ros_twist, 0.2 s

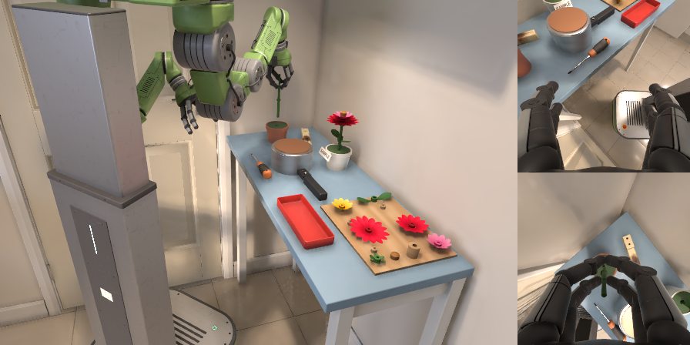R 676 -95 238, 32 5 -95, 17 -99 1, 0, tips 18 -4 146, 18 9 146, -18 11 147, -18 -11 147. L 365 39 150, -1 -69 -73, -100 0 2, 126, tips 18 74 147, 18 -74 147, -18 -74 147, -18 74 147. Base. Camera -639 -763 644, 76 44 -48, 51 -86 2

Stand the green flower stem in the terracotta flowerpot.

right_twist: {linear: {x: 0.001, y: -0.002, z: -0.033}, angular: {x: 0.00, y: 0.00, z: 0.00}}
right_gripper: {position: 0.000}
right_thumb: {thumb_x: 0.000, thumb_y: 0.000, thumb_z: 0.000}
right_index: {index_x: 0.000, index_y: 0.000, index_z: 0.000}
right_middle: {middle_x: 0.000, middle_y: 0.000, middle_z: 0.000}
right_ring: {ring_x: 0.000, ring_y: 0.000, ring_z: 0.000}
left_twist: {linear: {x: 0.000, y: -0.002, z: 0.000}, angular: {x: 0.00, y: 0.00, z: 0.00}}
left_gripper: {position: 0.126}
left_thumb: {thumb_x: 0.000, thumb_y: 0.000, thumb_z: 0.000}
left_index: {index_x: 0.000, index_y: 0.000, index_z: 0.000}
left_middle: {middle_x: 0.000, middle_y: 0.000, middle_z: 0.000}
left_ring: {ring_x: 0.000, ring_y: 0.000, ring_z: 0.000}
cmd_vel: {linear: {x: 0.000, y: 0.000}, angular: {z: 0.00}}
